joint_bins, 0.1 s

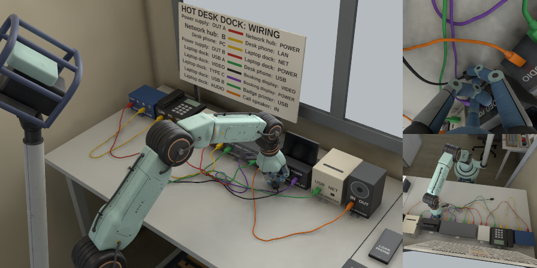R joints 15 26 72 6 60 -17, 604 -143 20, 14 0 -99, 99 0 14, 23, tips 0 28 102, 9 -4 144, -7 19 145. Torso joints 41. Base. Camera -504 -883 1179, 59 56 -58, 65 -76 -7

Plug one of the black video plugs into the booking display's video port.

128 128 128 128 128 128 14 128 128 128 128 128 128 128 128 128 128 128 128 128
